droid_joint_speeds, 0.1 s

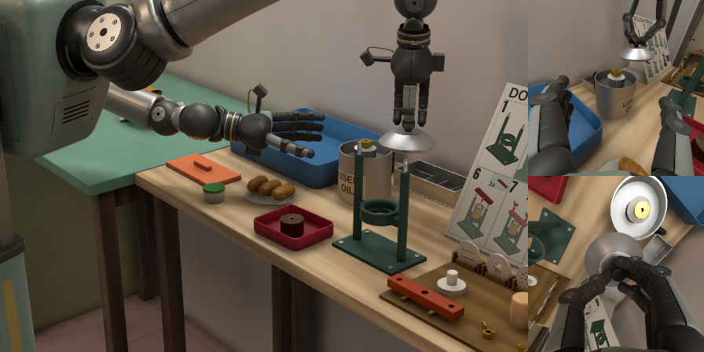R joints -38 127 24 86 -68 30 90, 541 -506 1042, 6 3 -100, 92 39 7, 18, tips 0 -15 144, 23 7 144, 0 21 148, -23 8 145. L joints 59 8 -98 92 15 -18 149, 513 -306 971, 42 -90 -12, -91 -42 -1, 126, tips 0 75 145, 23 -74 146, 0 -74 146, -23 -74 146. Torso joints 731. Base. Camera -899 -1193 1584, 75 54 -38, 57 -82 -2

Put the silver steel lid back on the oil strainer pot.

[-0.10, 0.24, 0.31, 0.24, 0.02, 0.09, -0.69, 0.98, 0.000, 0.000, 0.000, 0.000, 0.000, 0.000, 0.000, 0.000, 0.000, 0.000, 0.000, 0.000, -0.01, -0.01, 0.00, -0.02, 0.00, 0.01, 0.00, 0.00, 0.000, 0.000, 0.000, 0.000, 0.000, 0.000, 0.000, 0.000, 0.000, 0.000, 0.000, 0.000, 0.004, 0.000, 0.000, 0.00]
